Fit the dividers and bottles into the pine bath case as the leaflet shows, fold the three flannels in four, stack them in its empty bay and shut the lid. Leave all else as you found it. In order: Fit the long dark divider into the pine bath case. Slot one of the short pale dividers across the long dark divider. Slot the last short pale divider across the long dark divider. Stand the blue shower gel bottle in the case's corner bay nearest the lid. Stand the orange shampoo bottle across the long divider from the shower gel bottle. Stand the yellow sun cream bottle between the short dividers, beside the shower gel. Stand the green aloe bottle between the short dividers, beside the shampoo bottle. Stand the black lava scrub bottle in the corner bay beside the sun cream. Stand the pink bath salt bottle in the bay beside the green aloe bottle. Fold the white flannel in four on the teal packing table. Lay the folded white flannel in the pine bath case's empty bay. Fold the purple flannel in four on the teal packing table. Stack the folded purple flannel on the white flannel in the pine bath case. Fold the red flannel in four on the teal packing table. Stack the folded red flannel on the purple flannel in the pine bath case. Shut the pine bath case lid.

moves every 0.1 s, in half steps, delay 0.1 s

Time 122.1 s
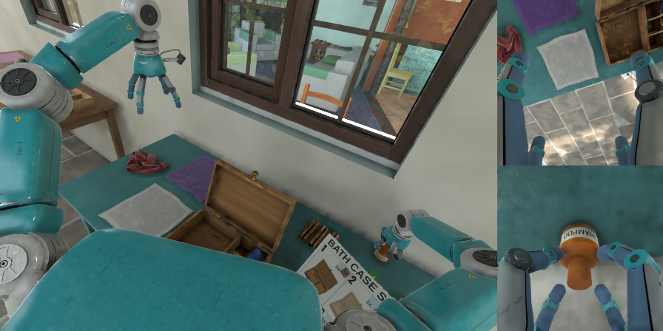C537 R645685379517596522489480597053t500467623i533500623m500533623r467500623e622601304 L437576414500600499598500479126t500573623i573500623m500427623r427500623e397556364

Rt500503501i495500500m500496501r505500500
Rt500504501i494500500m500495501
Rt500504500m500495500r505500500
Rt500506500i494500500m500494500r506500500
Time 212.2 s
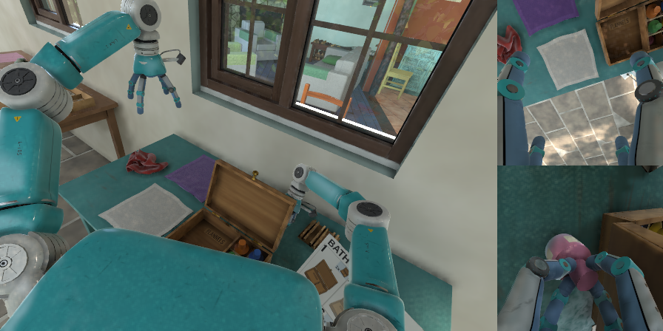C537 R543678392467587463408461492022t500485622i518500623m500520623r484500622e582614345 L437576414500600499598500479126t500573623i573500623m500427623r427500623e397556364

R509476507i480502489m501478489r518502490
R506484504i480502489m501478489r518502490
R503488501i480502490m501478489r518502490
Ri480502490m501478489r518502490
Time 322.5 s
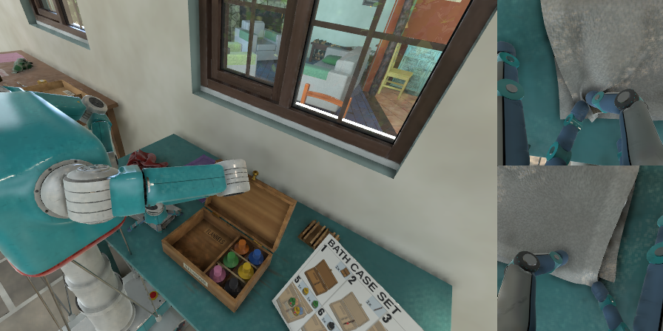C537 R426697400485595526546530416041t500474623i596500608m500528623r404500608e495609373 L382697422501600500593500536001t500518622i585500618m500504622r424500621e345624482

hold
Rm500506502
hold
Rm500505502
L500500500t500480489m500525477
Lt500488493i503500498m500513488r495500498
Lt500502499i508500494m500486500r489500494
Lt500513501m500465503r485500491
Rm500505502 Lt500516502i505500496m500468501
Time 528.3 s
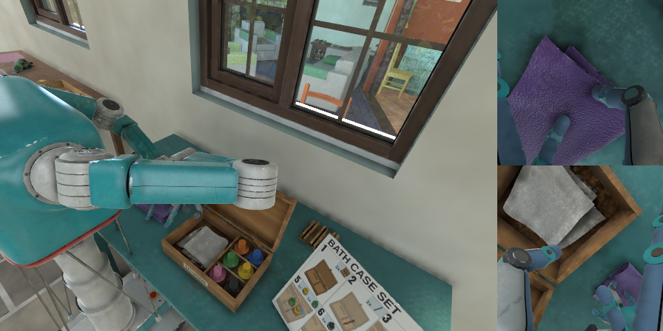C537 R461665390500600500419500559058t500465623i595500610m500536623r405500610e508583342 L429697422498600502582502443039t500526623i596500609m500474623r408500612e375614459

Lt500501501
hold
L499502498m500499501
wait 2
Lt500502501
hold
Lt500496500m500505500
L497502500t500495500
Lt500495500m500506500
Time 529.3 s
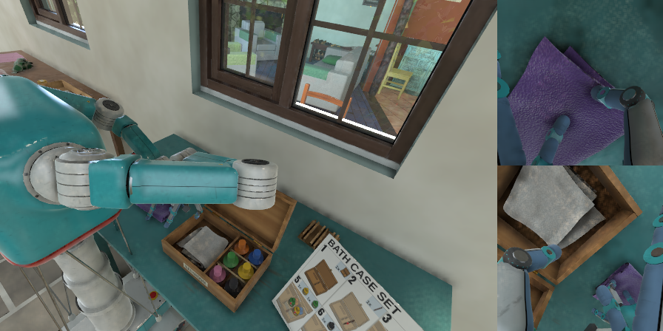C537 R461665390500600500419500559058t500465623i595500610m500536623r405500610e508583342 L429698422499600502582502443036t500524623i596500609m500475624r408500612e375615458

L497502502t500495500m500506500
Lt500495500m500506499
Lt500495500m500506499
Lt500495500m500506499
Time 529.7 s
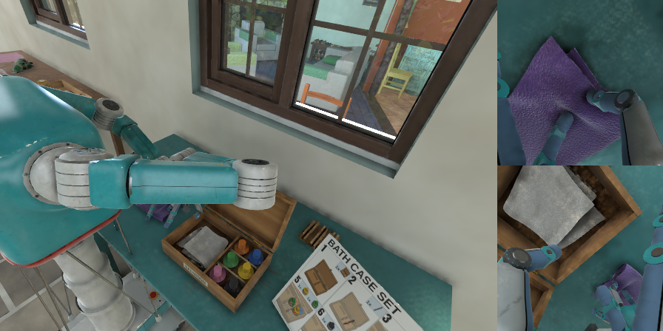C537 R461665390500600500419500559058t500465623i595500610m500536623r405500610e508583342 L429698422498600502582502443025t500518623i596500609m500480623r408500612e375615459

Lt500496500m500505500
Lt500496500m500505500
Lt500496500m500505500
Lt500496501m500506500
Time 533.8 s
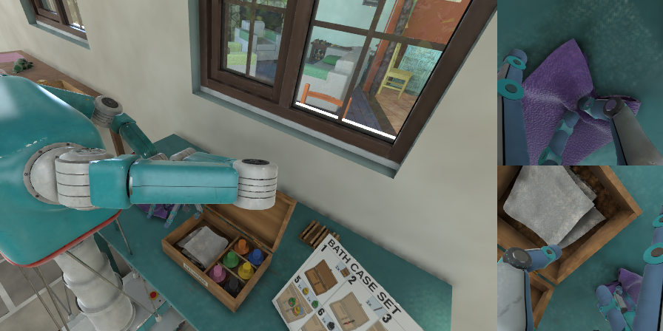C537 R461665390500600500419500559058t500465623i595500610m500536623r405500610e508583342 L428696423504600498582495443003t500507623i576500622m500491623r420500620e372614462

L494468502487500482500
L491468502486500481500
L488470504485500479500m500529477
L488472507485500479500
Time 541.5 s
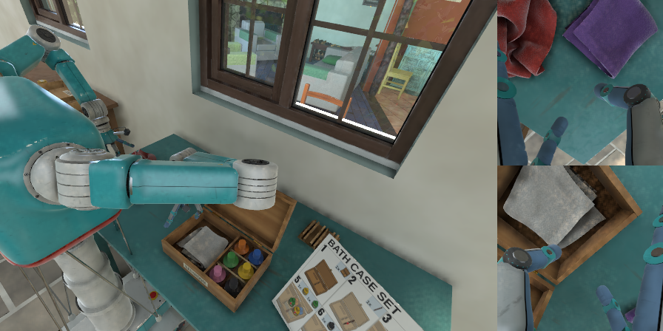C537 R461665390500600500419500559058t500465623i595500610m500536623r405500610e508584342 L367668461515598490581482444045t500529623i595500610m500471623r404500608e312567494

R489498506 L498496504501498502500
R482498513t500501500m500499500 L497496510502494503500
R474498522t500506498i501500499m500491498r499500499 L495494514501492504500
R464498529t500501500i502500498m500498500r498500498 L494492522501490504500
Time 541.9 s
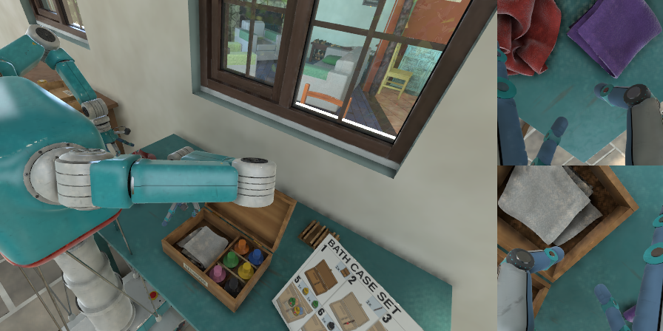C537 R458665392500600499419500559052t500468623i595500610m500533623r405500610e507585344 L367667463514599491583484446045t500529623i595500610m500471623r404500608e312566494

R456500535t500507498i501500499m500492498r499500499 L492492526502488506500
R451500541t500498501i503500497m500502501r497500497 L490494530505488506500
R448500544t500498501 L491492532505486506500
R446500542i503500497r497500497 L491492532503486508500
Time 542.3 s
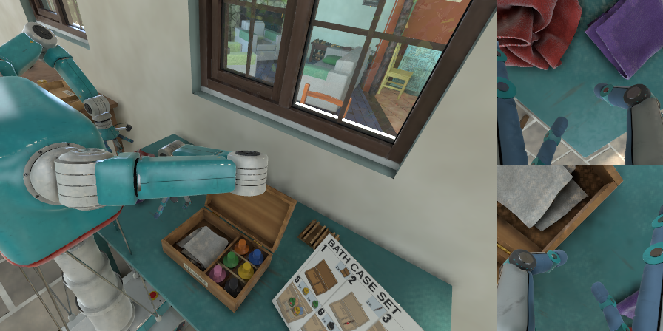C537 R449665400500600499419500559044t500471622i594500610m500528622r406500610e504589356 L365666469510599494587488453045t500529623i595500610m500471623r404500608e310564493

R445500543 L491490532503486508500
R445500543i502500498 L489492533503486508500
R448500544 L491492532503486508500
R448502544500498500500 L494492532503486508500
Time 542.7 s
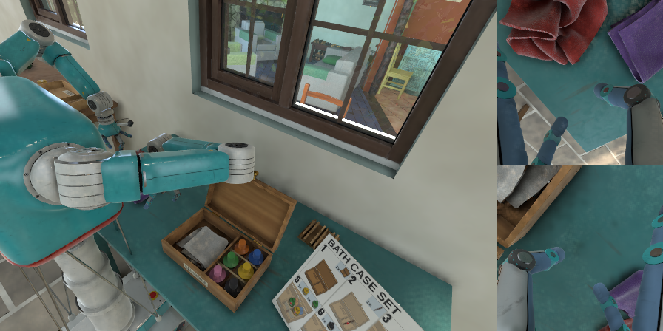C537 R437666410500600499419500559049t500469623i594500610m500531623r406500610e498593371 L363665476505600497593494463045t500529623i595500610m500471623r404500608e309563493

R446506542 L497492532504486505500
R446512542 L499494533504486505500e507492500
R448514541 L499494533502488503500
R448516541 L503494530501488502500
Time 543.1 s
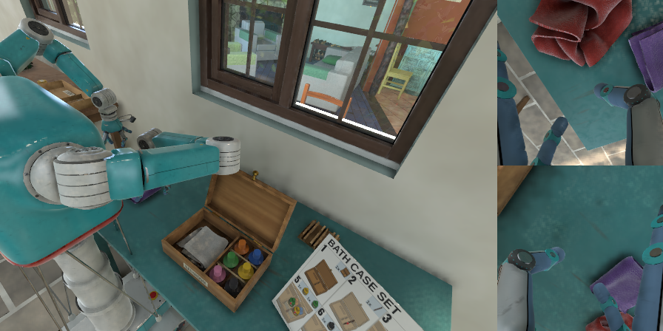C537 R426668419500600499419501558049t500469623i594500611m500531623r406500610e489597383 L363664483501600499596499472045t500529623i595500610m500471623r404500608e309561492

R448516541 L504496532501488502500
R448516541 L507498532501488502500
R448516541 L509498533500488500500
R448516541e447510536 L511498532500490500500
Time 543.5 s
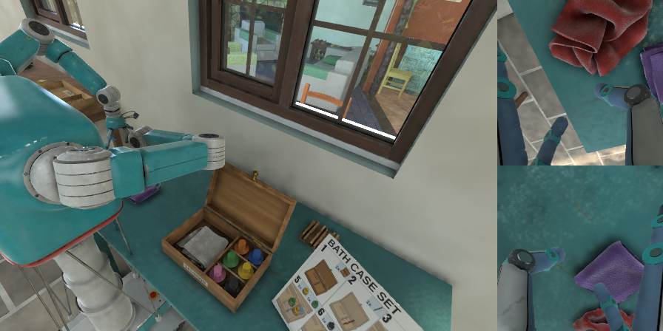C537 R415672428500600499419501558049t500469623i594500611m500531623r406500610e478601392 L364664490500600500598500481045t500529623i595500610m500471623r404500608e310561493

R448516541 L511496532500490500500
R451520538 L509496533500488500500
R455524536 L508496531500488500500
R463530530 L509498528500490500500
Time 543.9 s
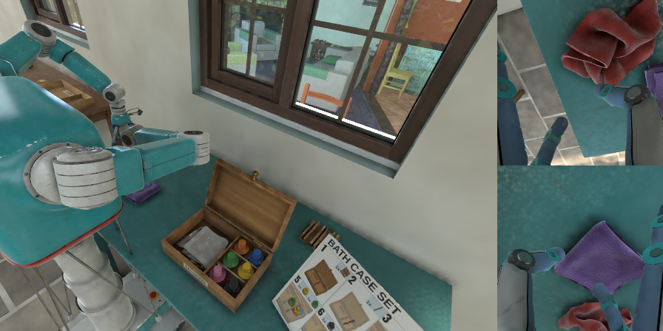C537 R405677437500600499419501558049t500469623i594500611m500531623r406500610e466604400 L366664498500600499599500489045t500529623i595500610m500471623r404500608e311563493

R469536523 L509498528502492499500
R477536517 L508498524502492499500
R484530512 L506496518500494500500
R490520507 L503496510500496500500
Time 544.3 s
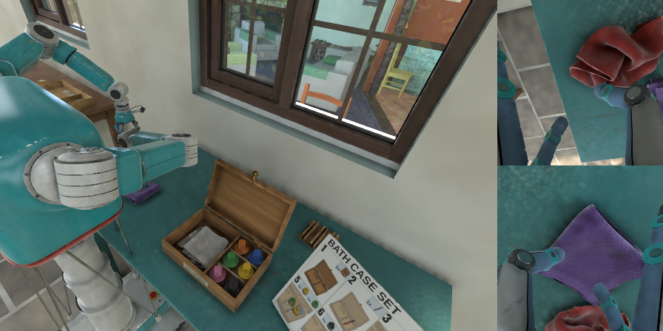C537 R399685442500600499419501558049t500469623i594500611m500531623r406500610e456609402 L368664504500600500600500496045t500529623i595500610m500471623r404500608e312564493

R494512502 L502498506
R497504500 L500498503501498502500
hold
hold
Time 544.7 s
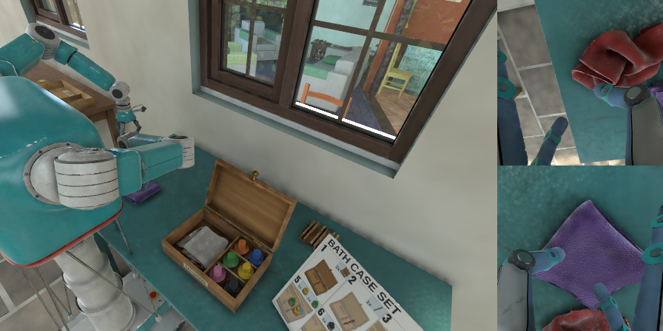C537 R398687443500600500419500558049t500469623i594500611m500531623r406500610e453611402 L369664505499600500600501497045t500529623i595500610m500471623r404500608e313565494

R499500498
R499504498
R499508498
R499514498
R497520500
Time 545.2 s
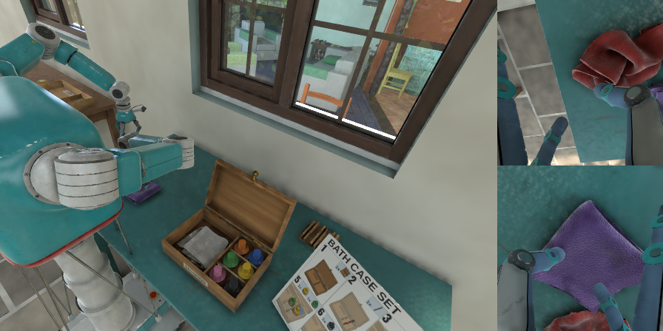C537 R398689443500600500419500558049t500469623i594500611m500531623r406500610e453612402 L369664505499600500600501497045t500529623i595500610m500471623r404500608e313565494

R496524498501500502500
R496520498
R499516498
R499510498
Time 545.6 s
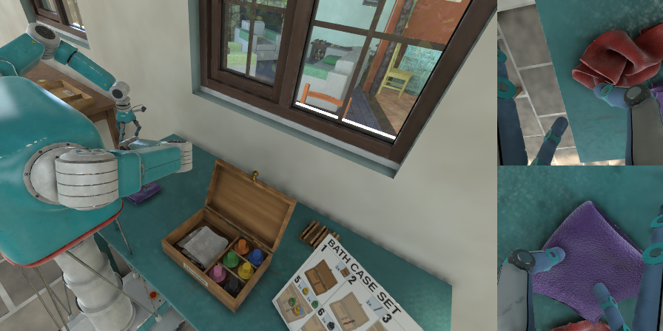C537 R397694443499600500419499558049t500469623i594500611m500531623r406500610e452615401 L369664505499600500600501497045t500529623i595500610m500471623r404500608e313565494

R499506498
hold
hold
hold
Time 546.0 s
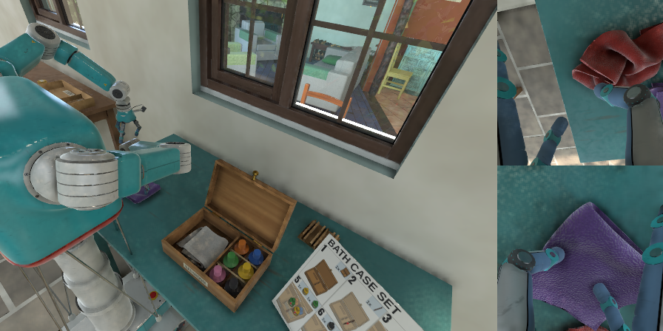C537 R397695443500600500419500558049t500469623i594500611m500531623r406500610e451616401 L369664505499600500600501497045t500529623i595500610m500471623r404500608e313565494

R499500498
hold
R499502498
hold
Rt500501500
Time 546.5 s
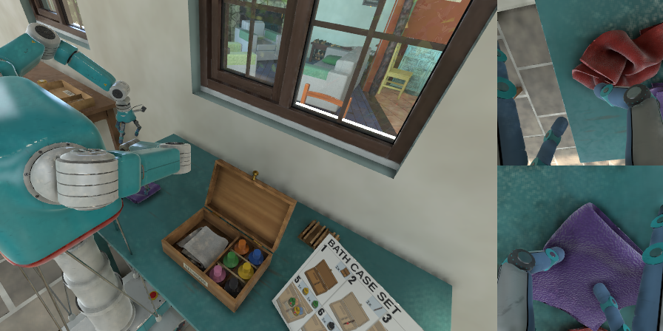C537 R397696443500600500419500558049t500468623i594500611m500531623r406500610e451616401 L369664505499600500600501497045t500529623i595500610m500471623r404500608e313565494

R499500498
R499502498
hold
Rm500501501
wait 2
Rt500506500m500495500r498500498
R497500500t500505500m500494500
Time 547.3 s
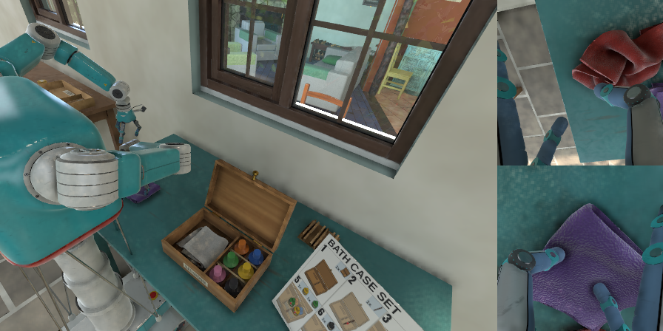C537 R397696443500600500419500558049t500469623i594500611m500531623r406500610e451616401 L369664505499600500600501497045t500529623i595500610m500471623r404500608e313565494

R497502500t500505500
Rt500506500m500494500
Rm500494500
R502502499t500506500m500494500
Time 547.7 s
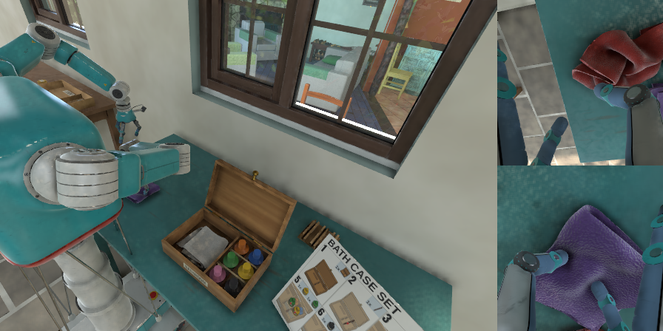C537 R397697443499600500419500558040t500474623i594500611m500527624r406500611e450616401 L369664505499600500600501497045t500529623i595500610m500471623r404500608e313565494

Rt500506499m500493499
Rt500506499m500493499
Rt500506500m500493499
Rt500505500m500493499
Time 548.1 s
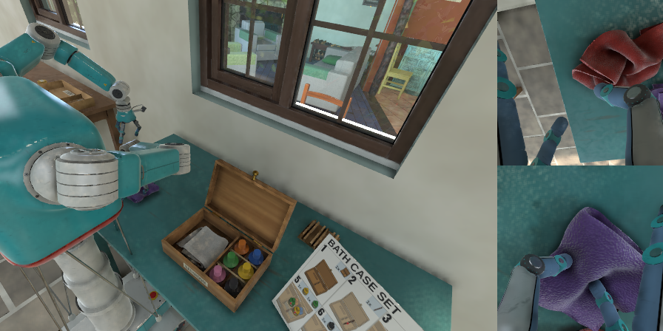C537 R397697443499600500419499558029t500480623i594500611m500523624r406500611e450617401 L369664505499600500600501497045t500529623i595500610m500471623r404500608e313565494

R499502498t500505500m500493499
Rt500506499m500493499
Rt500503499m500497499
R502502499t500511495i501500499m500485493r499500499
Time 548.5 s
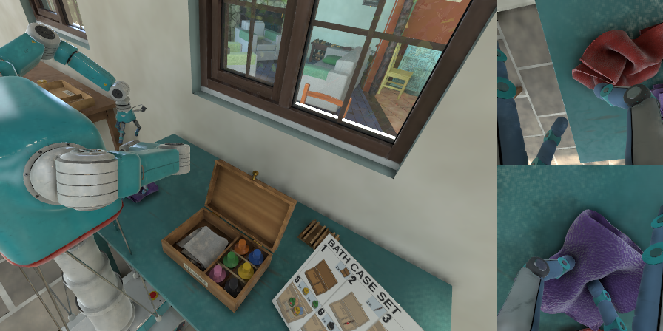C537 R397697443499600500419499558023t500484624i594500611m500520624r406500611e450617401 L369664505499600500600501497045t500529623i595500610m500471623r404500608e313565494

Rt500519489i499500501m500473484r501500501
Rt500524485i496500503m500466477r504500503
Rt500520487i495500504m500471480r505500504
R499502498i494500504r506500504
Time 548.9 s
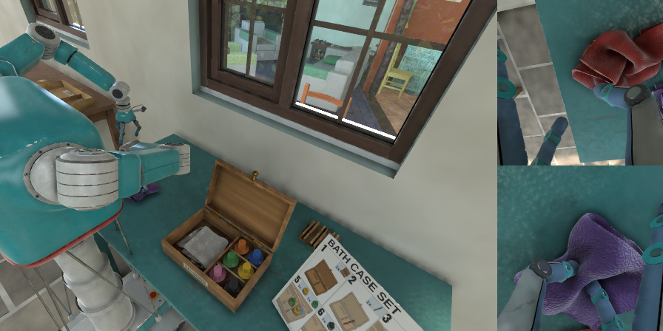C537 R397697443499600500419499558011t500489621i591500613m500513621r409500613e450617401 L369664505499600500600501497045t500529623i595500610m500471623r404500608e313565494

Ri495500504r506500504
Ri495500503
R500502497i495500503r506500503
Ri497500502r506500503
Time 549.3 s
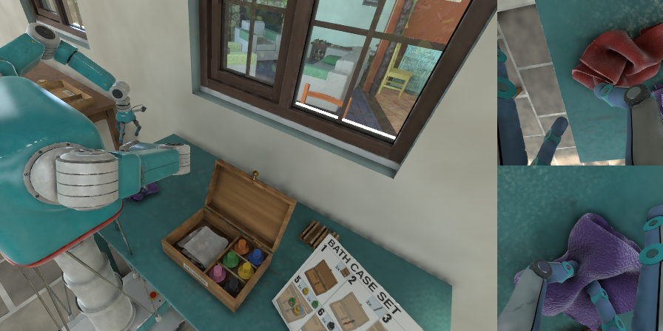C537 R397697443499600500419499558011t500489621i585500617m500513621r415500617e450617401 L369664505499600500600501497045t500529623i595500610m500471623r404500608e313565494

Ri496500502r506500503
Ri496500502r506500503
Ri497500501
Ri497500501
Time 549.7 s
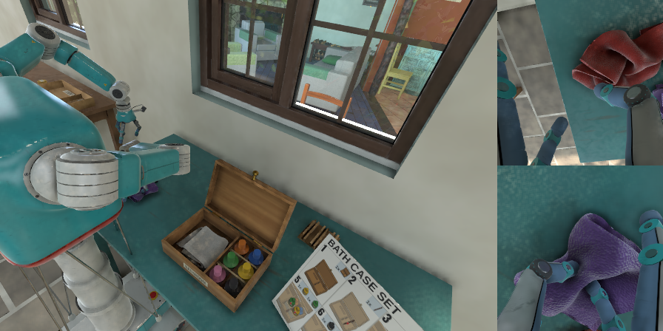C537 R397697443499600500419499558011t500490621i580500620m500513621r422500621e450617401 L369664505499600500600501497045t500529623i595500610m500471623r404500608e313565494

R500504500i497500501r502500501
Ri496500502
R500502497
hold
hold
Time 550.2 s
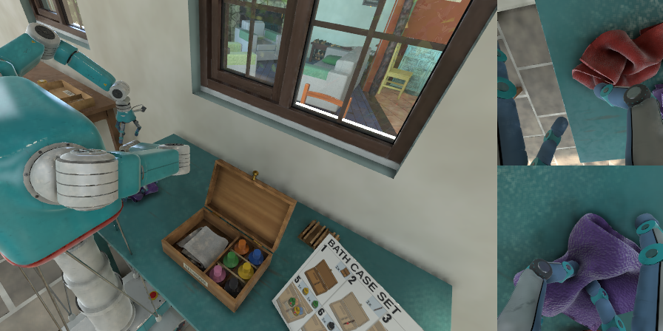C537 R397697443499600500419499558011t500490621i576500621m500513621r424500622e450617401 L369664505499600500600501497045t500529623i595500610m500471623r404500608e313565494

hold
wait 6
R500496497
R502492496
R504486495
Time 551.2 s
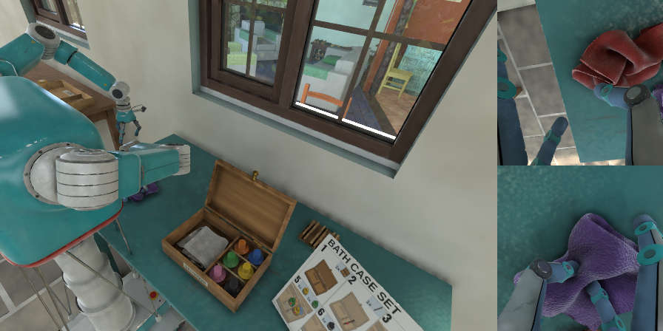C537 R397697443499600500419499558011t500490621i575500622m500513621r424500622e450617401 L369664505499600500600501497045t500529623i595500610m500471623r404500608e313565494

R505476494500500497500
R508466491
R513458488
R519458481
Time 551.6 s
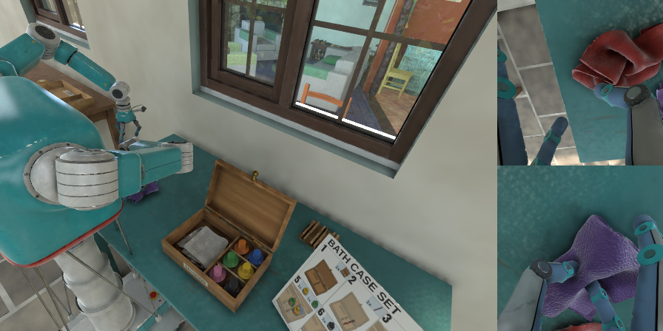C537 R398693442500600500419500558010t500490621i575500622m500513621r424500622e453614401 L369664505499600500600501497045t500529623i595500610m500471623r404500608e313565494

R527462475
R530466470
R532468466
R532472466
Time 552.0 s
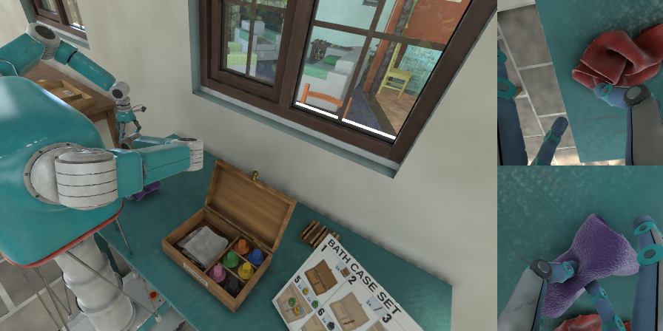C537 R403685437500600500419500558010t500490621i575500622m500513621r424500622e462610399 L369664505499600500600501497045t500529623i595500610m500471623r404500608e313565494

R534474465
R535476464
R537482465
R538488464e539486476
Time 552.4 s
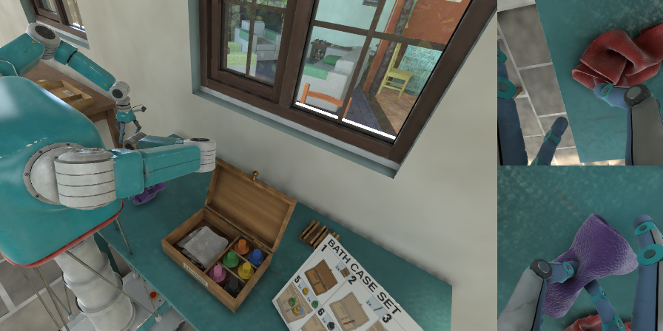C537 R411680430500600500419500558010t500490621i575500622m500513621r424500622e472607395 L369664505499600500600501497045t500529623i595500610m500471623r404500608e313565494

R539494462e540486473
R540496463
R540496463
R540496463
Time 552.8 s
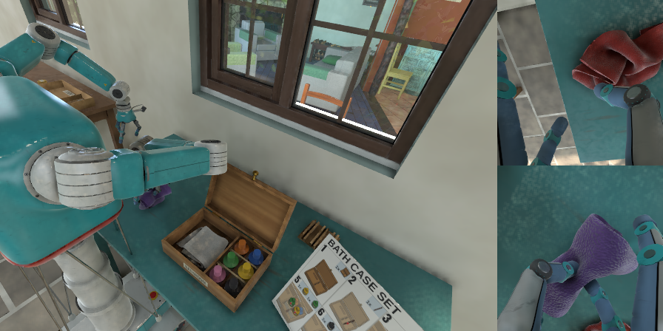C537 R419678422500600500419500558010t500490621i575500622m500513621r424500622e481604389 L369664505499600500600501497045t500529623i595500610m500471623r404500608e313565494

R540496463
R540498463499502498500
R540498463
R538498464
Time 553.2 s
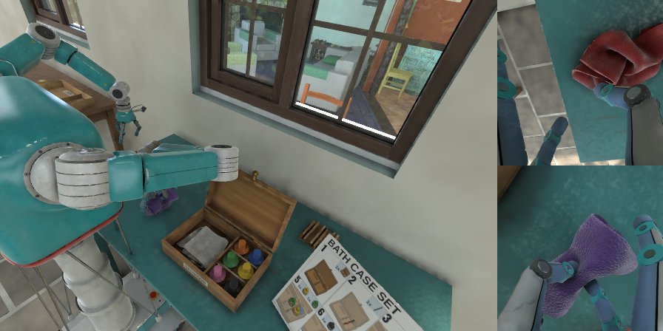C537 R428678414501600500419500559010t500490621i575500622m500513621r424500622e489602381 L369664505499600500600501497045t500529623i595500610m500471623r404500608e313565494

R536496468
R530496473
R522496479
R514498485
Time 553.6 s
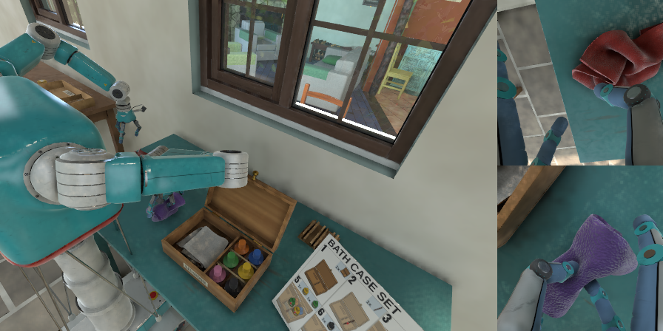C537 R436678408501600500419501559010t500490621i575500622m500513621r424500622e495600373 L369664505499600500600501497045t500529623i595500610m500471623r404500608e313565494

R508498491
R504498495
hold
hold
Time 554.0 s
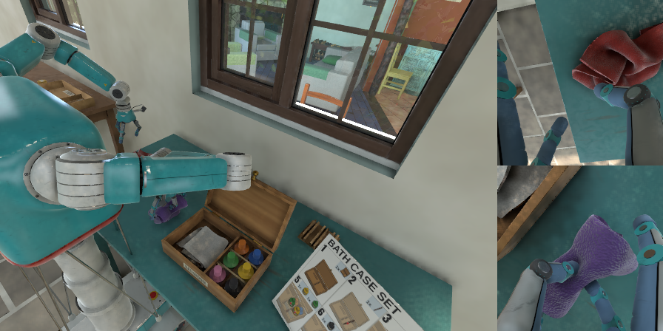C537 R438678406501600500419501559010t500490621i575500622m500513621r424500622e496600370 L369664505499600500600501497045t500529623i595500610m500471623r404500608e313565494

hold
E496498
E476488
E445472
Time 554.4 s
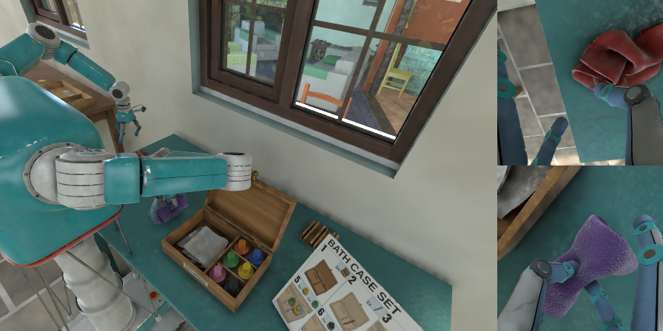C537 R438678406501600500419501559010t500490621i575500622m500513621r424500622e496600370 L369664505499600500600501497045t500529623i595500610m500471623r404500608e313565494

E412455
E392444
E391444
E411454
